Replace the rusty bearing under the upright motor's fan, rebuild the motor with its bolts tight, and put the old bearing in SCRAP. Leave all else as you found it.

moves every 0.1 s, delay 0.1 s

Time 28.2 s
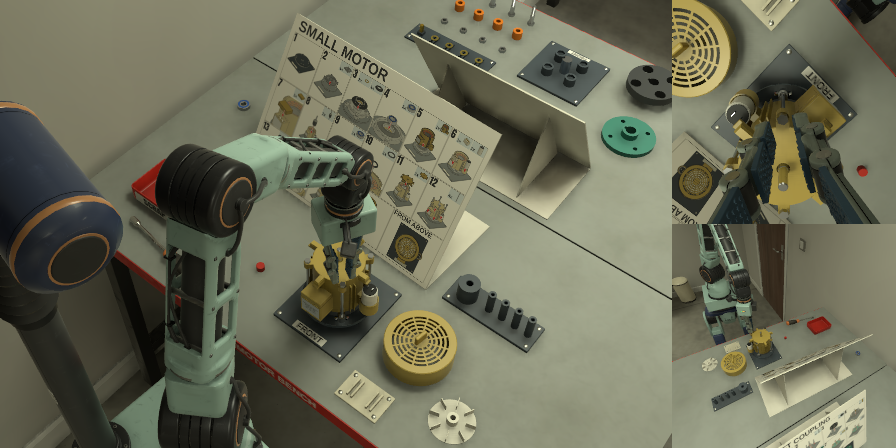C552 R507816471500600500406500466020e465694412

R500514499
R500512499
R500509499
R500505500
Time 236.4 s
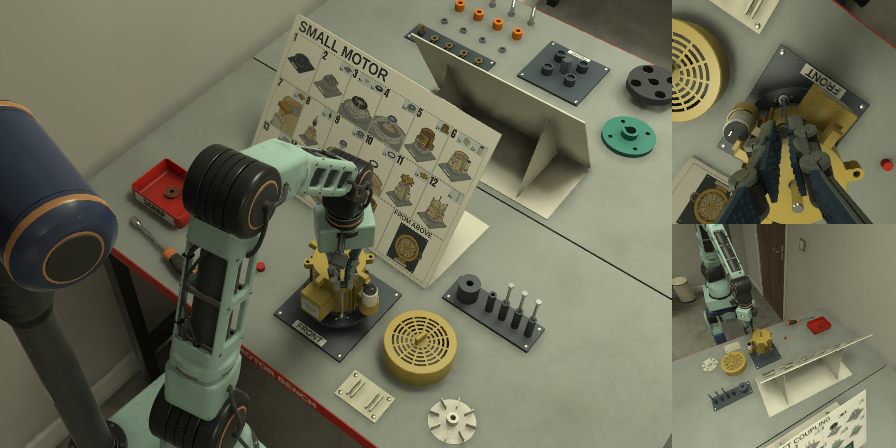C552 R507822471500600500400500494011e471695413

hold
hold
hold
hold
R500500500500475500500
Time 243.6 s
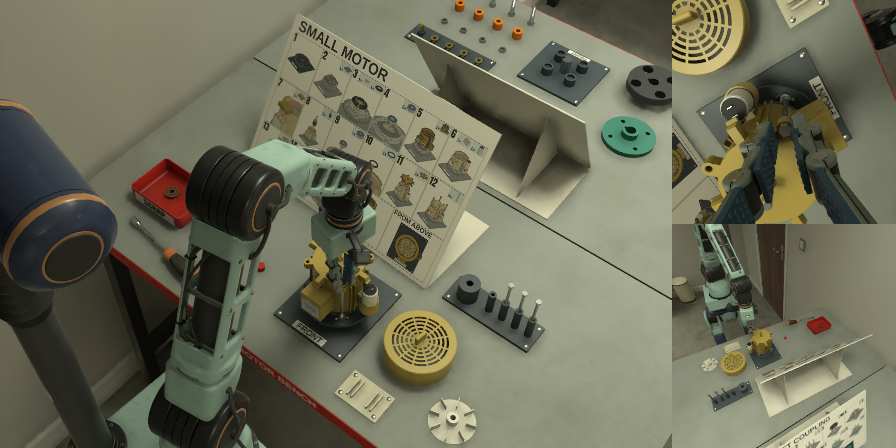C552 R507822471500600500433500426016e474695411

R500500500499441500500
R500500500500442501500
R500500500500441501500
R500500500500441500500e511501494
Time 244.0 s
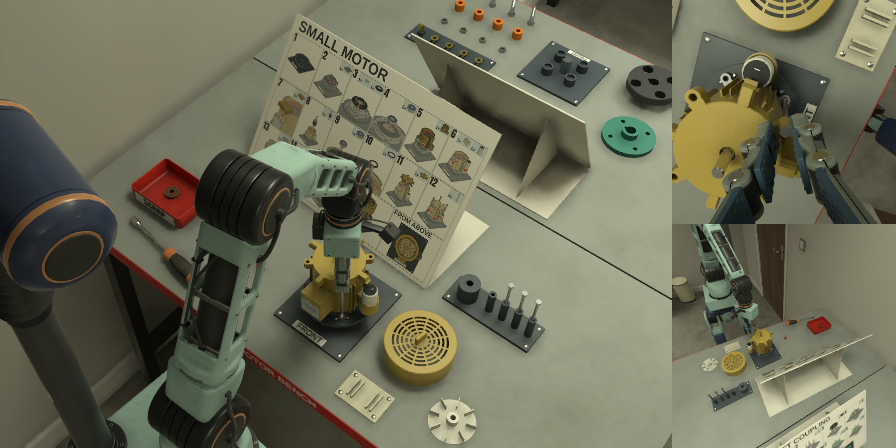C552 R507822471500600500503500400016e476695410

R500500500500442500500
R501500499500442500500
R500500500500442500500
R499500500500442500500
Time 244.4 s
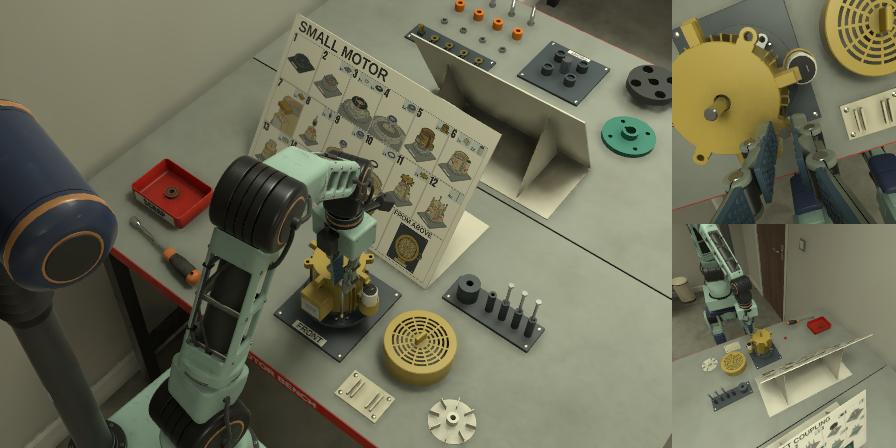C552 R507822471500600500585500448016e481696407

R500500500500442500500
R500500500499442500500
R500500500499443500500
R500501500500442500500
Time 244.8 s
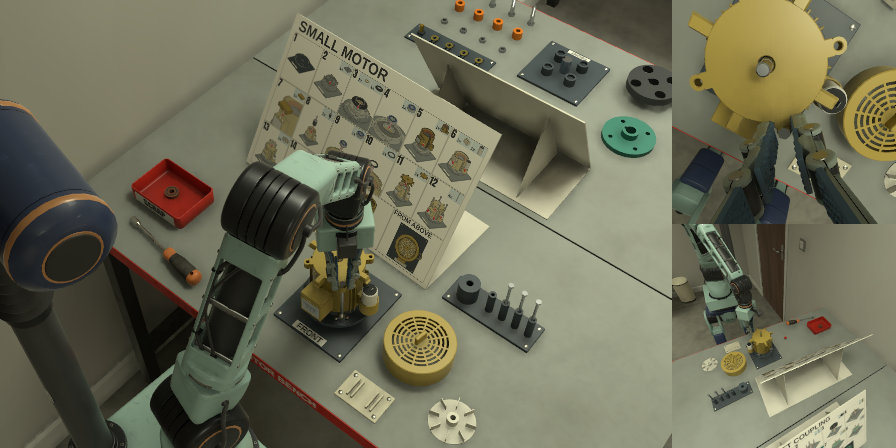C552 R507822471500600500598500521016e484696406

R501500500500442500500
R500500500500442500500e515504492
R500500500500441500500
R500500500500442500500
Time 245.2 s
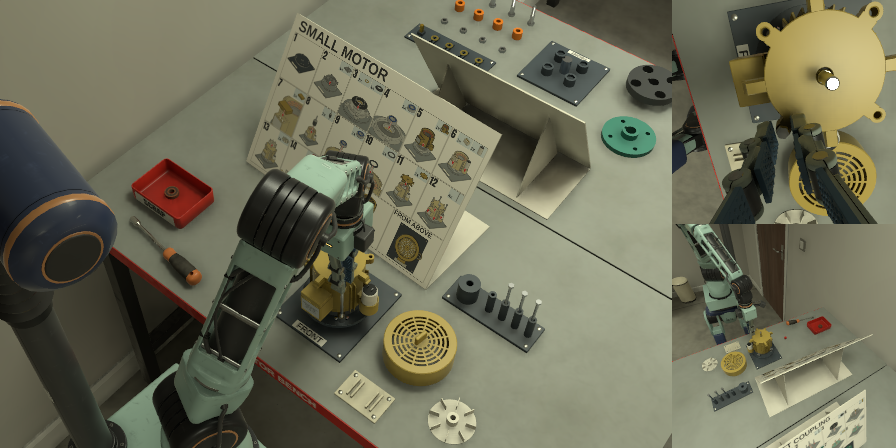C552 R507822471500600500547500588016e489697403

R499500500500441501500
R500500500500446501484
R501500500500467500500
R500500500500488500500
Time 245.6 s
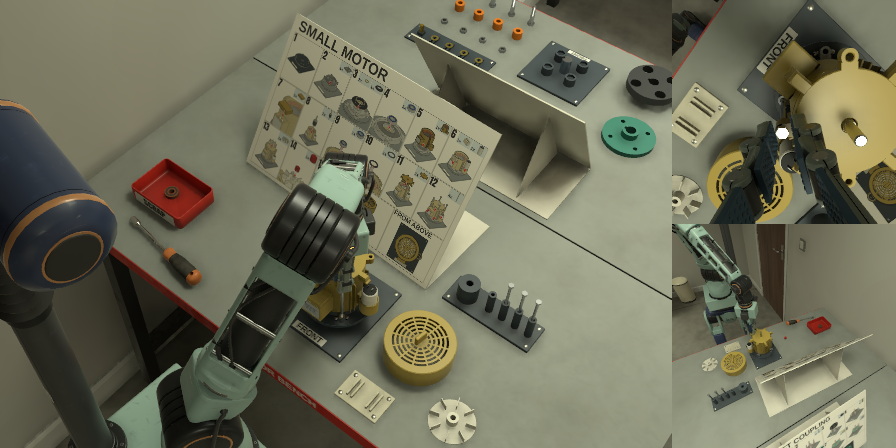C552 R507822471499600500458499591014e497700400

hold
hold
hold
hold
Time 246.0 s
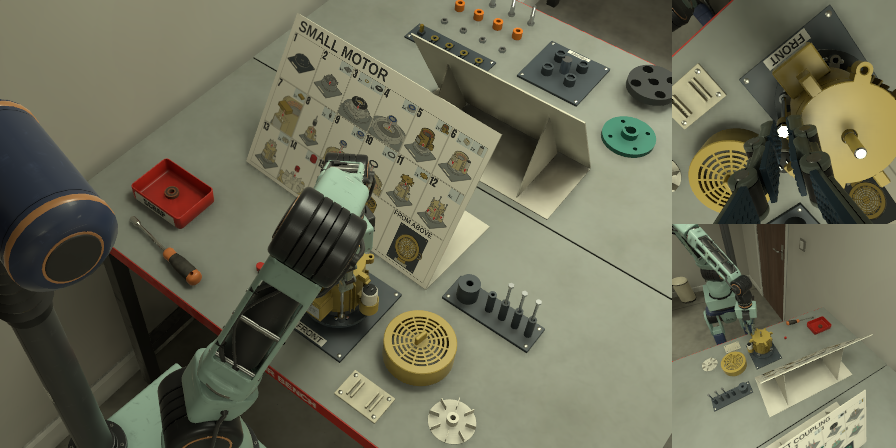C552 R507822471499600500455500589009e497700400

hold
R499500501500524500500
R499500501500549500500
R499500501500558500500
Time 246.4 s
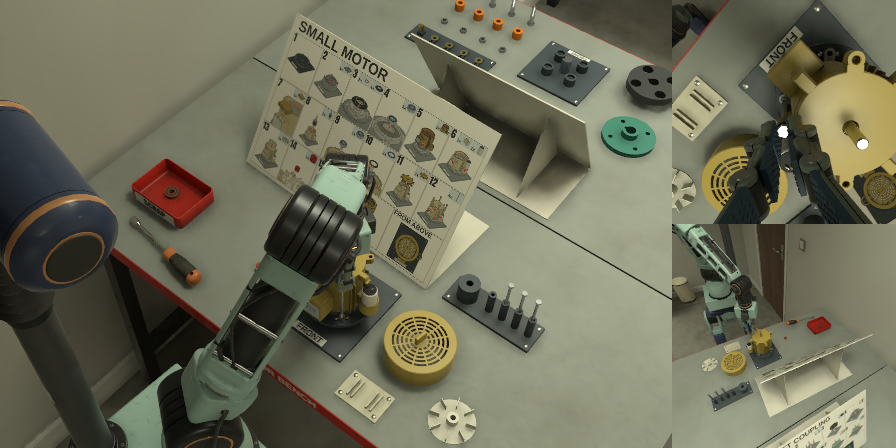C552 R507822471499600500477500597009e496700400

R499500501500559499500
R499500501500558499500
R499500501500560500500
R499500502501560500500
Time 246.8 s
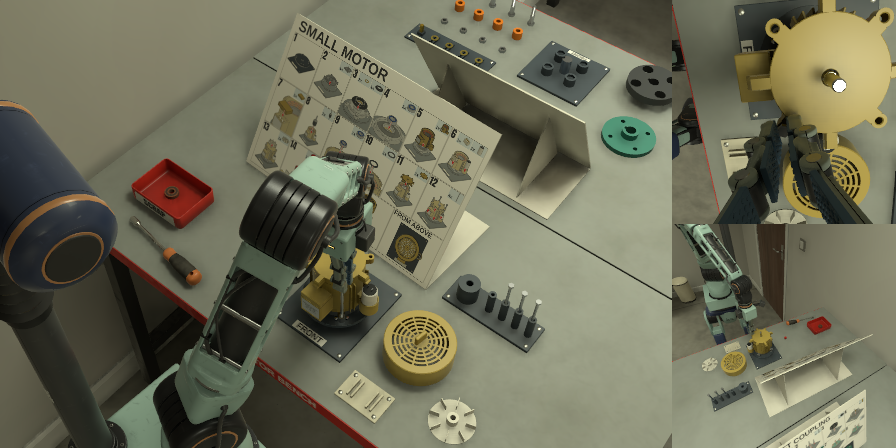C552 R507822470500600500560501580009e489697404

R499500502501558500500
R500500502501560500500
R500500502500558500500
R500500502500560500500
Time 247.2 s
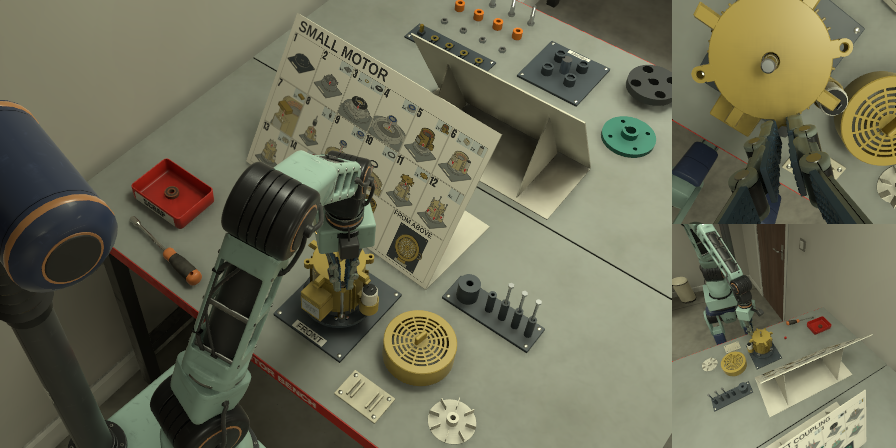C552 R507822470499600500600501506009e483696406

R500500502501559500500
R500500502501559499500
R500500502500560499500
R501500502500559500500
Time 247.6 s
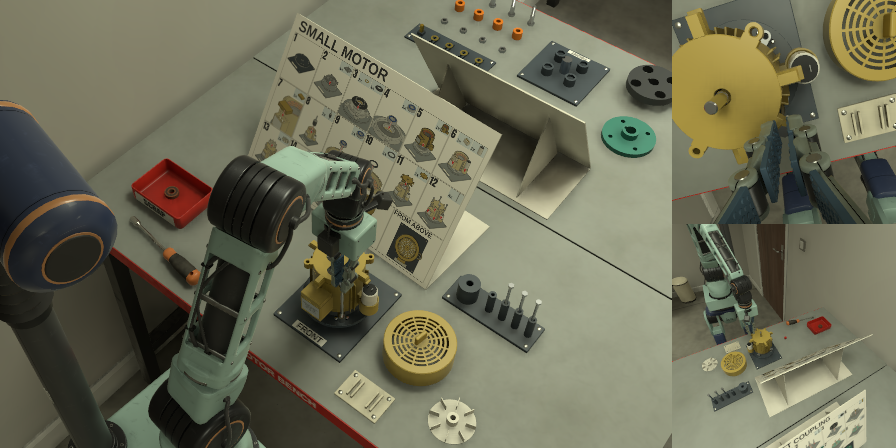C552 R507822470500600500569500428009e479695408

R501500502501559500500
R501500502501558499500
R501500501500560499500
R501500501500559500500
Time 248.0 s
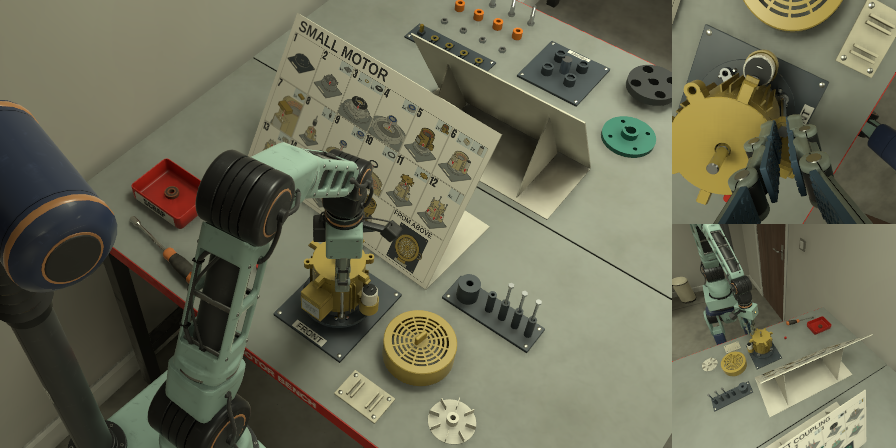C552 R507822471500600500489499401009e476695410

R501500501501559500500
R501500501500559499500
R501500501500558499500
R501500501500558499500
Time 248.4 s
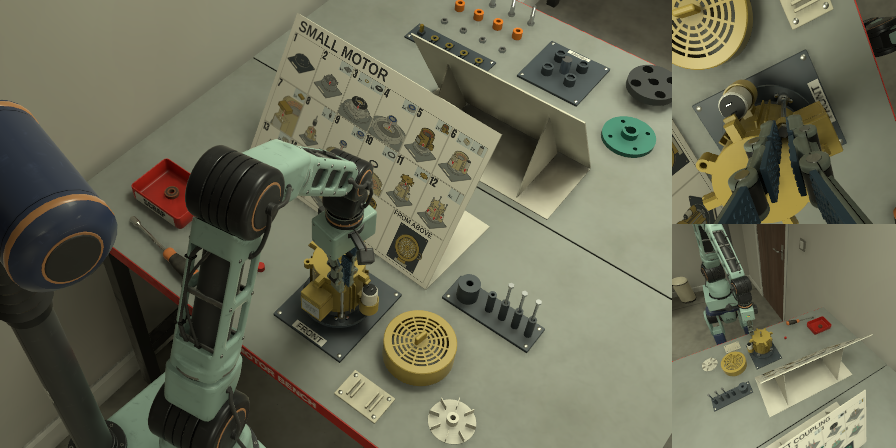C552 R507822471500600499411500454009e472695413

R500500501500554499510
R500500501500534500507
R500500500500513500500
hold
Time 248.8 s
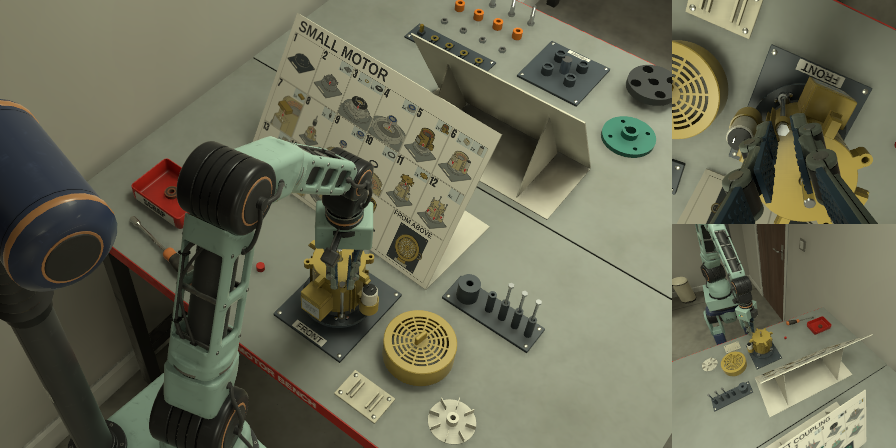C552 R507822471500600500400500505016e470695414

hold
hold
R500500500500476500500e506499495
R500500500500453500500
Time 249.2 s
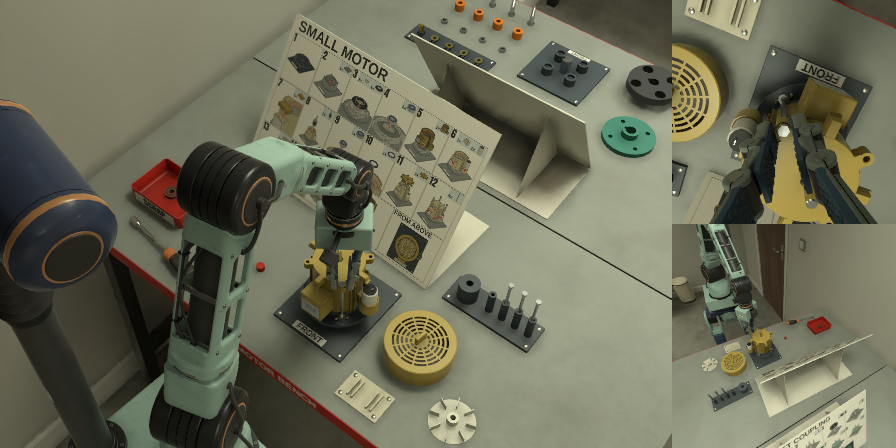C552 R507822471500600499400500501016e470695414

R501500499500445500500
R500500500500445500500
R500500500500445500500
R500500500500445500500
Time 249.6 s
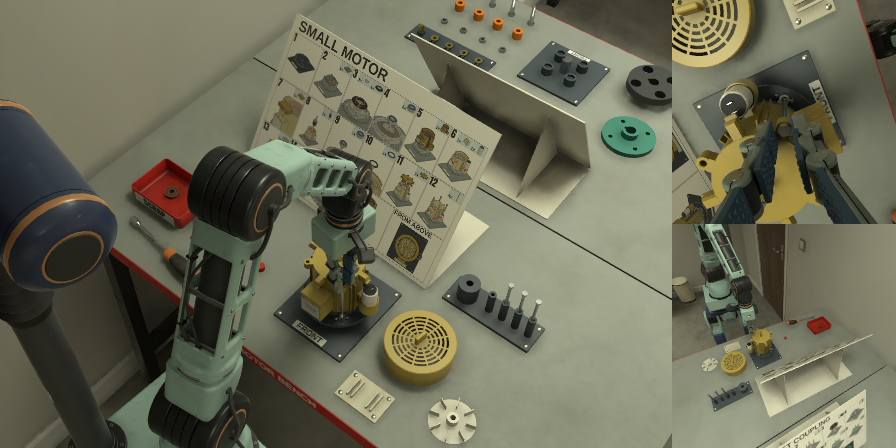C552 R507822471500600500431500428016e473695412

R500500500500444500500
R500500500500445500500
R500500500500444501500
R501500500500444500500
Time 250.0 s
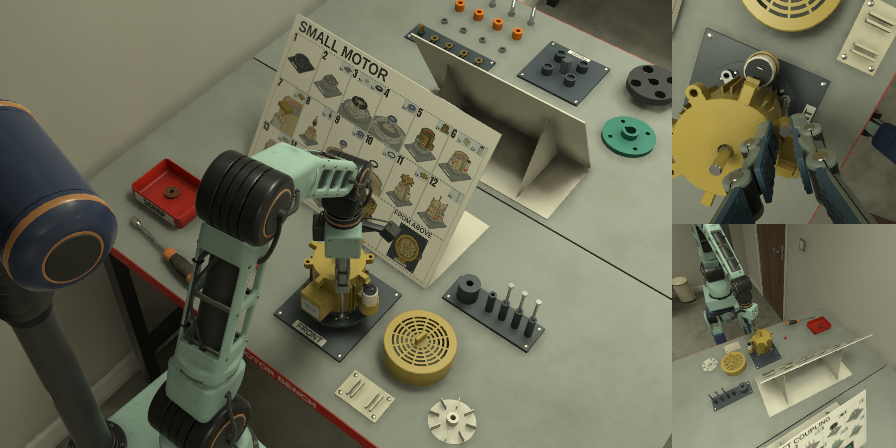C552 R507822471500600500518500402016e477695410

R501500500500444500500
R499500500499443500500
R500500500499443500500e511502495
R500500500500445500500
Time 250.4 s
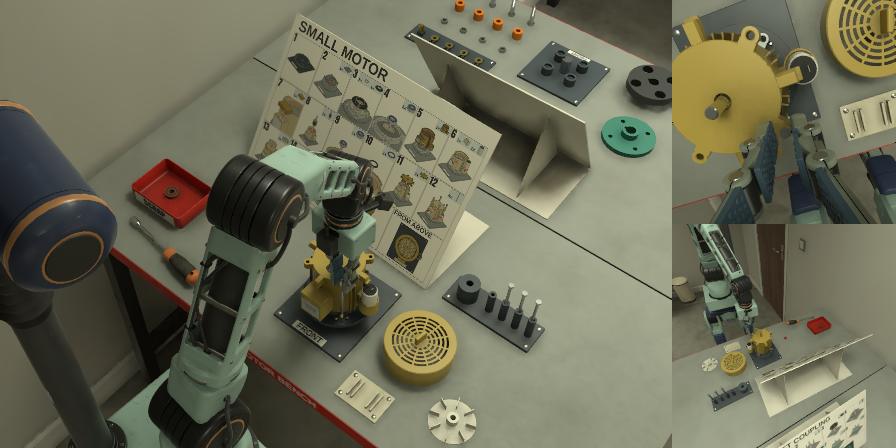C552 R507822471500600500580500440016e479695409

R500500500500445500500
R499500500500444500500
R500501500500445500500
R501501499500444501500
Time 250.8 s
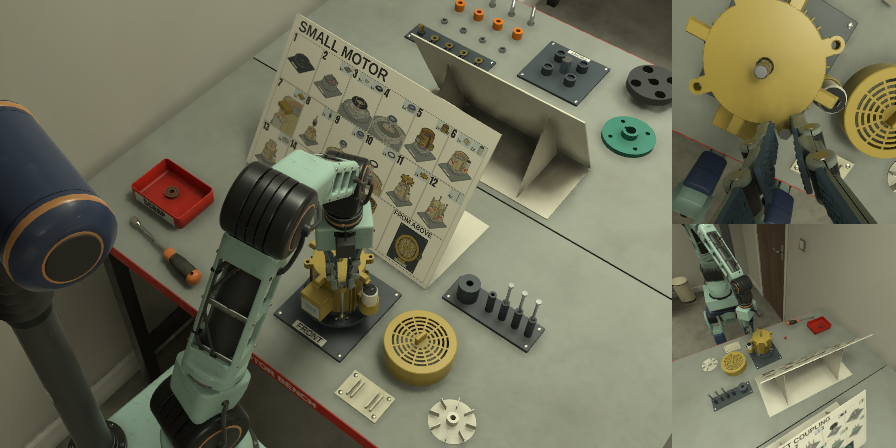C552 R507822471500600500598500518016e483696406

R500500500499444500500
R500500500500447500484
R500500501500467500500
R500500500500488500500
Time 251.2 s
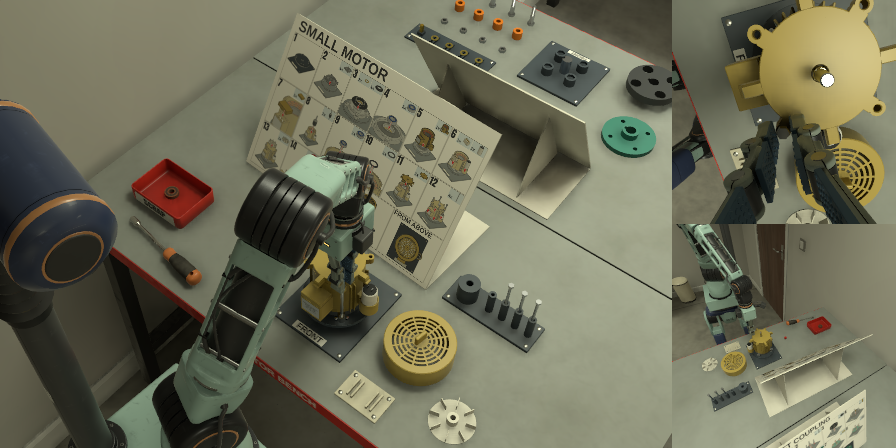C552 R507822471499600500558500582011e487697404

hold
hold
hold
hold
